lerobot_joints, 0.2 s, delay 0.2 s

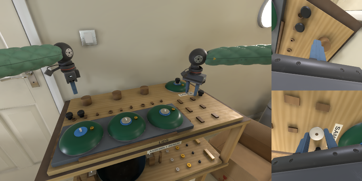R joints 111 57 -108 113 -80 85 -61, 717 -299 80, 0 0 -100, 91 42 0, 41. L joints 115 49 -111 91 106 -87 -37, 850 348 144, 0 0 -100, 97 25 0, 0. Torso joints 473. Base. Camera 182 187 455, 85 -23 -47, -28 -96 -4
{"right_j1.pos": 110.9, "right_j2.pos": 57.4, "right_j3.pos": -107.8, "right_j4.pos": 112.6, "right_j5.pos": -80.2, "right_j6.pos": 85.0, "right_j7.pos": -61.5, "right_grip.pos": 37, "left_j1.pos": 115.0, "left_j2.pos": 48.9, "left_j3.pos": -111.3, "left_j4.pos": 90.5, "left_j5.pos": 105.7, "left_j6.pos": -87.3, "left_j7.pos": -36.9, "left_grip.pos": 0, "t1.pos": 472.5, "forward.pos": 0.0, "left.pos": 0.0, "turn_left.pos": 0.0}

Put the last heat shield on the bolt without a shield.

{"right_j1.pos": 112.3, "right_j2.pos": 49.8, "right_j3.pos": -106.1, "right_j4.pos": 114.6, "right_j5.pos": -77.1, "right_j6.pos": 84.6, "right_j7.pos": -52.3, "right_grip.pos": 33, "left_j1.pos": 114.9, "left_j2.pos": 48.9, "left_j3.pos": -111.3, "left_j4.pos": 90.5, "left_j5.pos": 105.6, "left_j6.pos": -87.3, "left_j7.pos": -36.9, "left_grip.pos": 0, "t1.pos": 473.4, "forward.pos": 0.0, "left.pos": 0.0, "turn_left.pos": 0.0}
